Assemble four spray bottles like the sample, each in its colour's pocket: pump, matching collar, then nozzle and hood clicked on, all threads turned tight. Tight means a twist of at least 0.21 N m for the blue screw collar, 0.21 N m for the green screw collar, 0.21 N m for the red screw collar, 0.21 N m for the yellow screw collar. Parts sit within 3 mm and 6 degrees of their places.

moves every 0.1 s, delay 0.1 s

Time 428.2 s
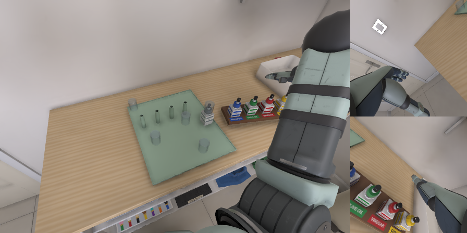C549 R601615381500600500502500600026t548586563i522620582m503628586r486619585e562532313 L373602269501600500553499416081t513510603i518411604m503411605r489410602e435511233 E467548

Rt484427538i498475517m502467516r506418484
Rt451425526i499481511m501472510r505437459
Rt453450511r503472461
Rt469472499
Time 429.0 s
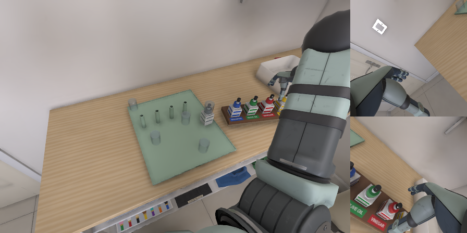C549 R601615381500600500502500600081t514491603i520589604m505589605r491533557e562532313 L373602269501600500554499416081t513510603i518411604m503411605r489410602e435511233 E467548

R502499503500506500500t499512500i500489500m500490500
R503499504500507500500t500511500i500490500m500489500
R502499503500506500500t500511500i500489500m500489500
R502500502500504500500t500511500i500489500m500489500
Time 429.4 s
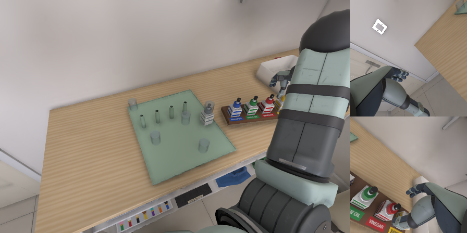C549 R602615382500600499510501600060t513504604i520575605m505578605r491534555e561533314 L373602269501600500554499416081t513510603i518411604m503411605r489410602e435511233 E467548

Rt500507500i500489500m500489500
R500499499501501500500t500504500i500495500m500488500
Rt500503500i500495500m500495500
Rt500503500i500497500m500495500
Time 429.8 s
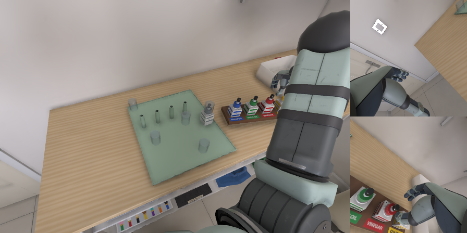C549 R603615383500600500514501599037t513514605i520563606m505564605r491534555e561533314 L373602269501600500554499416081t513510603i518411604m503411605r489410602e435511233 E467548

Rt500504500i500497500
Rt500501500m500499500
Rt500504499i500497499m500498499
R499498498t500501500i500499500m501500500
Rt500503500i500499500m500499500
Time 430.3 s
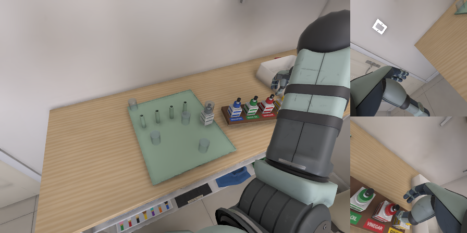C549 R603615383500600500514500599029t513518604i520559605m505559605r491534555e561533314 L373602269501600500554499416081t513510603i518411604m503411605r489410602e435511233 E467548

Rt500507499i499497499m500497499r500500499
R500499499t500501500i500501500m499500500r501500500
Rt500499500m500501500
R500503499r500500501
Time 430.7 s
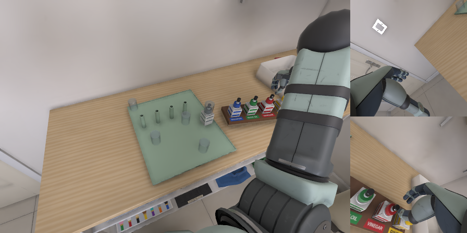C549 R602615383500600500514500599022t513523604i520557605m505557604r492534555e561533314 L373602269501600500554499416081t513510603i518411604m503411605r489410602e435511233 E467548

R500510499499500500500
R500515499
R500516499
R500513498
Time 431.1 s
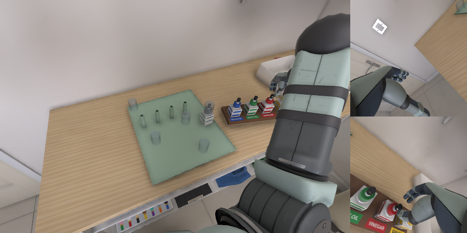C549 R603619383500600499514501599027t513520604i520559605m505559605r492534556e561535316 L373602269501600500554499416081t513510603i518411604m503411605r489410602e435511233 E467548

hold
hold
hold
Rt500503500i500496500m500497500
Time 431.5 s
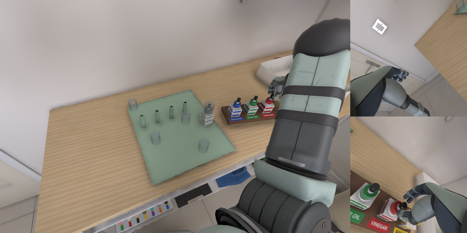C549 R603622383500600499514501599027t513520604i520559605m505559605r492534556e562536317 L373602269501600500553499416081t513510603i518411604m503411605r489410602e435511233 E467548

R500499499500501499500t500505500i500495500m500496500
Ri500495500m500496500
R500498498500500500500t500504500i500495500m500496500
Rt500503500i500495500m500496500
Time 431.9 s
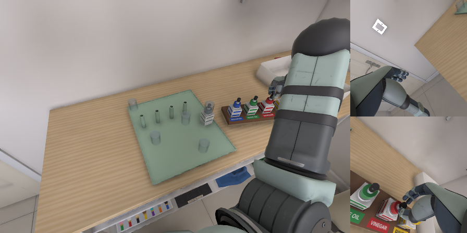C549 R603622383501600499515501599018t513524604i520554605m505555605r492534556e561536317 L373602269501600500554499416081t513510603i518411604m503411605r489410602e435511233 E467548

Rt500503500i500495500m500496500
Rt500503500i500495500m500496500
Rt500504500m500496500
Rt500501500i499498499m500500499
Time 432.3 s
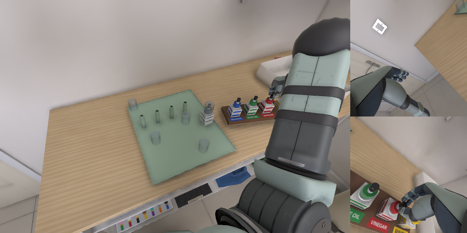C549 R603622383500600499514501599011t513527604i520549606m505550605r492534556e561536317 L373602269501600500554499416081t513510603i518411604m503411605r489410602e435511233 E467548

Rt501506498i499497498m500499499r500500498
R499495499t501508497i499496498m500498499
R500492499r500500497
R500493498t501508498i499495499m500497499
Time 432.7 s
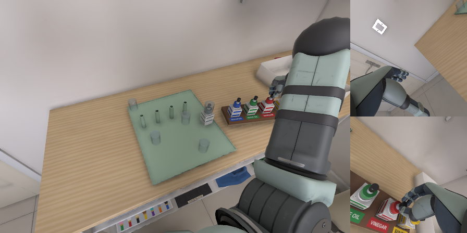C549 R603621383500600499514501599009t513528604i520549605m505550604r492534554e561536316 L373602269501600500554499416081t513510603i518411604m503411605r489410602e435511233 E467548

Rt501507498r500500498
Rt501508498i499493498r500500498
Rm500496499r500500498
hold
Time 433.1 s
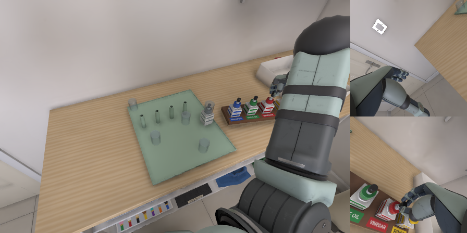C549 R603620383500600499514501599008t513528604i521549606m505549604r492534551e561535316 L373602269501600500554499416081t513510603i518411604m503411605r489410602e435511233 E467548

R499500499500499500500i498494498r500500498
R499502499
R500503499
R500502500r500501498
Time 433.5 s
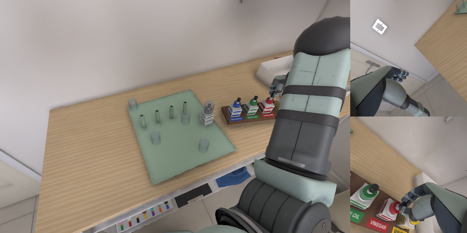C549 R603621383500600499513501599008t512528604i520548605m505549605r492534549e561536316 L373602269501600500554499416081t513510603i518411604m503411605r489410602e435511233 E467548

R499502500
R499502499501500501500
hold
Rt502511497m499496498r500501499
